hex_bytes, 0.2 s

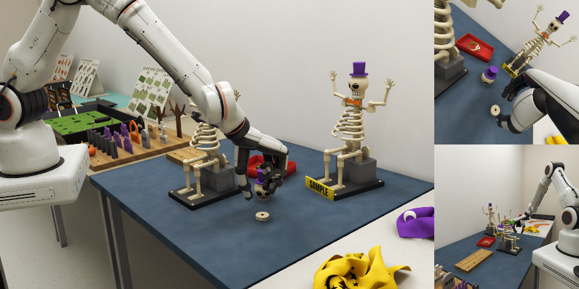R 80 450 1011, -1 100 -1, 81 1 59, 48, tips 21 32 176, 34 101 178, 9 101 178, -14 57 94, -30 56 84. Camera 542, -2 30 95, 100 7 0

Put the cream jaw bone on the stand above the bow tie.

7F782489E800800800A67800800800800800800800800800800800800800800800
